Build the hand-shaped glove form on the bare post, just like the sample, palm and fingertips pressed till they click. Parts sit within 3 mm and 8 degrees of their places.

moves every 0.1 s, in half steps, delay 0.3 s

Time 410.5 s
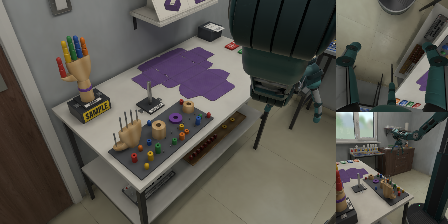C541 R604639420500600500437500578147t500416653i573542653m427542653e562586375

hold
R493502509504504498500t500506500i495497500m505497500
R481506521511510496500t500512500i490494500m510494500
R467508538518516494500t500511500i490494500m510494500
R457510550525522491500t500509500i491495500m509495500
R450512557529524492500t500506500i491495500m509495500
R446512559531526496500t500505500i491495500m509495500
R438510558531526499500t500505500i491495500m509495500
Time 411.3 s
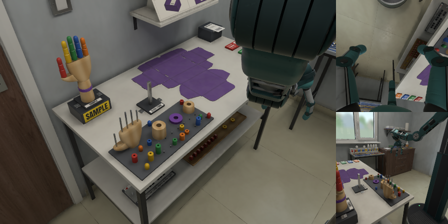C541 R600640425504600509443495582127t500428653i562536653m438536653e559587375

R428510555530526504500t500507500i491495500m509495500
R416512548529528508500t500508500i490494500m510494500
R408510545528530512500t500508500i490494500m510494500
R400510538525530517500t500508500i490495500m510494500
R393510532522528520500t500508500i496498500m504498500
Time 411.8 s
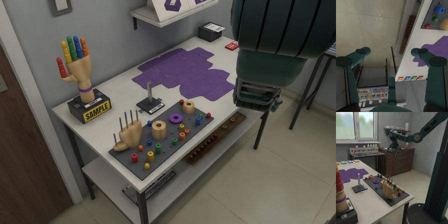C541 R584643441510594533464473589099t500438653i549528653m451528653e552590375

R390510523518528522500t500508500i497498500m503498500
R388510513516528525500t500510500
R387508504512528527500t500506499i490494498m510494498
R384510495506528528500t500522494i470483489m530483489
R385510488500528528500t500506499i495497499m505497499
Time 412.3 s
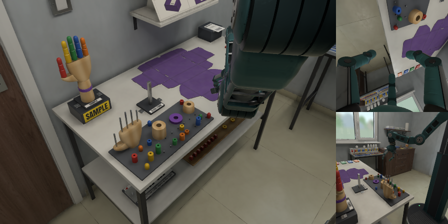C541 R557646450507587548493452587076t500451653i539523653m461522653e542594372

R387510479498528529500t500496501i510506502m490506502
R390508469493526528500
R394508459489526527500
R410506459486524524500
R433506462486520517500
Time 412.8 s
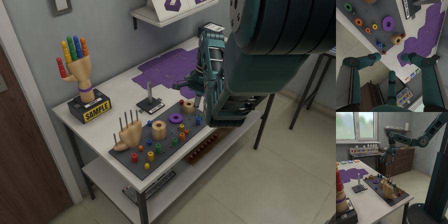C541 R527648447499587550527452584058t500460652i531518651m469518651e534597368

R449504467487516513500
R455504470487514510500
R450506460484518510500
R438506446478522511500
R433506434474526510500
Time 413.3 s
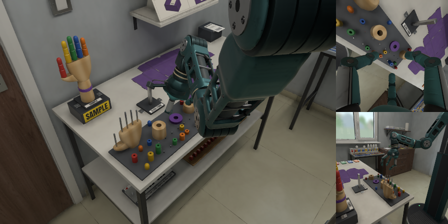C541 R507650437493591541549467581068t500457652i537521652m463521652e529600363

R436504429473528509500
R442506426472528506500
R446504429472530503500
R448504431474532500500
R450504435476534499500
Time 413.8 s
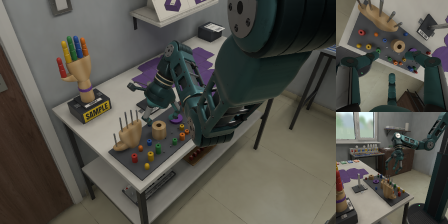C541 R492651421493597523568488573069t500457652i537521652m463521652e525601358

R449504436478534498500
R448504443484536498500
R449504449488538498500
R451506456491540498500
R453504460496540499500
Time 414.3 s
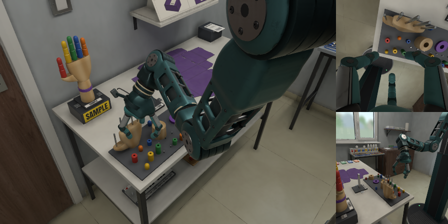C541 R478652404497600504586500551069t500457652i537521652m463521652e522604352

R454504461498540499500
R457504464500540500500
R462504465500540500500
R467504464502540501500
R472502465502540501500
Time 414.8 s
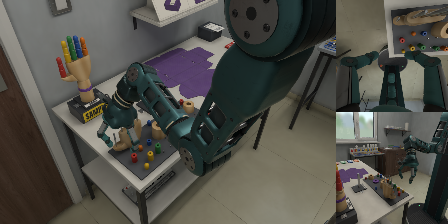C541 R466654392500600499598500518069t500457652i537521652m463521652e521606344

R477502464500540500500
R483502466500538500500
R488502470500530500500
R492500478500522500500
R496500489500512500500
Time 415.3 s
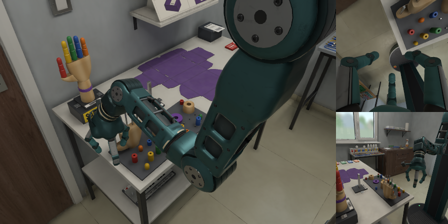C541 R458654383500600500598500483069t500457652i537521652m463521652e522607336

hold
hold
R500500500500500500500
B500500498
B500500492
B500500482
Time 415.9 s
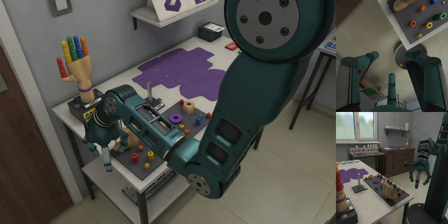C541 R457655380500600500595500470069t500457652i537521652m463521652e524608333

B500500472
R502500501 B500500464
B500500456
R502500501 B500500448
R502500501 B500500441
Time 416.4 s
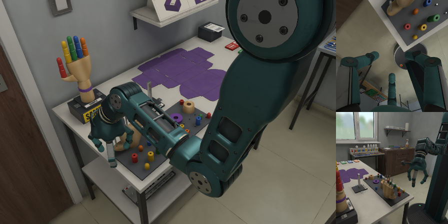C541 R461655385500600500593500464069t500457652i537521652m463521652e525608334

B500500435
B500500429
B500500423
R502500501 B500500419
B500500417
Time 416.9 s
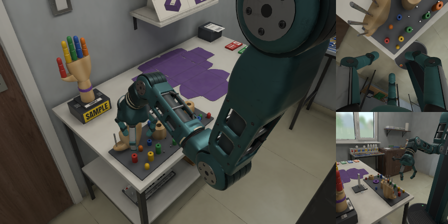C541 R478655400500600500584500446069t500457652i537521652m463521652e530608337

B500500415
B500500413
B500500412
R500500500500502500500 B500500413
B500500414
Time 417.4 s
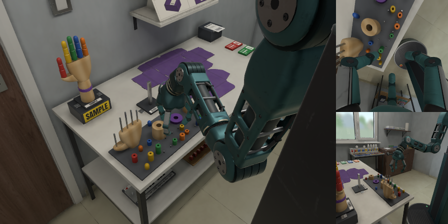C541 R508655416500600500565500424069t500457652i537521652m463521652e539608341

B500500417
B500500420
B500500425
B500500430
B500500437
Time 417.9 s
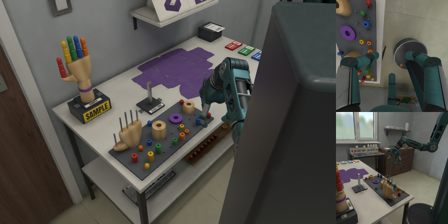C541 R542655423500600500538500408069t500457652i537521652m463521652e549608342

R498500499 B500500443
B500500451
B500500459
B500500467
R499498502 B500500475
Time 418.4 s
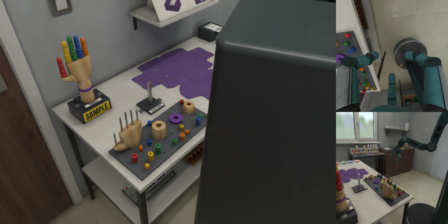C541 R569655421500600500516500401069t500457652i537521652m463521652e557608340

B500500484
R497500500500498500500
R497500500 B506500499
B518500501
B531500501
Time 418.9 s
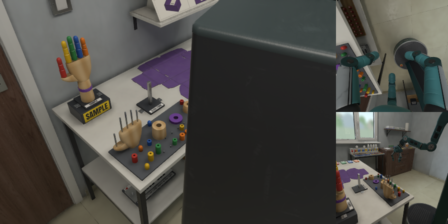C541 R579655418500600500507500400069t500457652i537521652m463521652e560608339

B543500501
B553500500
B561500500
B566500500
B568500500
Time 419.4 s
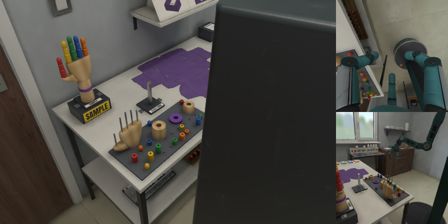C541 R585654430500600501508501400069t500457652i537521652m463521652e566608348

B568500499
B564500499
B558500500
B550500500
B540500500
